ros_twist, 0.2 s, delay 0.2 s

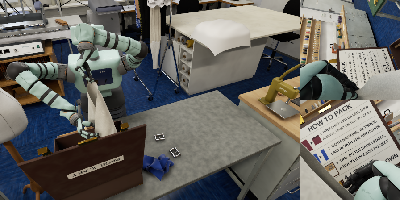R 592 -33 289, 36 90 -24, 93 -37 0, 25, tips 13 20 104, 18 58 105, 4 57 106. L 539 -9 531, 43 38 -82, -72 69 -6, 0, tips 12 -42 104, 19 -42 106, 3 -41 105. Base. Camera 1250 46 935, -77 20 -61, 27 96 -2

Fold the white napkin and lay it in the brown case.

right_twist: {linear: {x: 0.000, y: 0.000, z: 0.000}, angular: {x: 0.00, y: 0.00, z: 0.00}}
right_gripper: {position: 0.011}
right_thumb: {thumb_x: 0.000, thumb_y: 0.012, thumb_z: 0.000}
right_index: {index_x: 0.000, index_y: -0.017, index_z: 0.000}
right_middle: {middle_x: 0.000, middle_y: -0.017, middle_z: 0.000}
left_twist: {linear: {x: 0.000, y: 0.000, z: 0.000}, angular: {x: 0.00, y: 0.00, z: 0.00}}
left_gripper: {position: 0.000}
left_thumb: {thumb_x: 0.000, thumb_y: 0.000, thumb_z: 0.000}
left_index: {index_x: 0.000, index_y: 0.000, index_z: 0.000}
left_middle: {middle_x: 0.000, middle_y: 0.000, middle_z: 0.000}
cmd_vel: {linear: {x: 0.000, y: 0.000}, angular: {z: 0.00}}
